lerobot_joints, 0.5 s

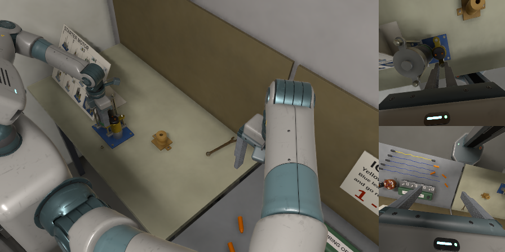R joints -7 122 26 114 -54 91 -146, 424 -428 537, 0 0 -100, 0 100 0, 128. L joints 81 63 -105 128 72 -75 -120, 441 316 135, 0 0 -100, -15 -99 0, 17. Torso joints 881. Base. Camera 11 -585 1202, 47 45 -76, 69 -72 1
{"right_j1.pos": -6.6, "right_j2.pos": 122.1, "right_j3.pos": 25.7, "right_j4.pos": 114.4, "right_j5.pos": -53.9, "right_j6.pos": 91.1, "right_j7.pos": -146.0, "right_grip.pos": 100, "left_j1.pos": 80.7, "left_j2.pos": 62.6, "left_j3.pos": -104.6, "left_j4.pos": 128.2, "left_j5.pos": 71.9, "left_j6.pos": -74.9, "left_j7.pos": -119.8, "left_grip.pos": 13, "t1.pos": 880.6, "forward.pos": 0.0, "left.pos": 0.0, "turn_left.pos": 0.0}

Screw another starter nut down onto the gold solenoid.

{"right_j1.pos": -6.6, "right_j2.pos": 122.2, "right_j3.pos": 25.7, "right_j4.pos": 114.3, "right_j5.pos": -53.8, "right_j6.pos": 91.2, "right_j7.pos": -146.0, "right_grip.pos": 100, "left_j1.pos": 76.1, "left_j2.pos": 63.0, "left_j3.pos": -98.8, "left_j4.pos": 128.2, "left_j5.pos": 71.6, "left_j6.pos": -77.4, "left_j7.pos": -47.6, "left_grip.pos": 13, "t1.pos": 880.1, "forward.pos": 0.0, "left.pos": -0.1, "turn_left.pos": 0.0}
